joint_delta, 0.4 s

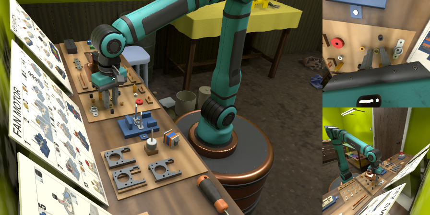R joints 1 -1 110 0 71 79, 631 -9 18, 0 0 -100, 98 17 0, 23. Camera 964 728 565, -49 -66 -57, -82 56 7

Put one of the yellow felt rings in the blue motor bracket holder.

R500500499500501500488
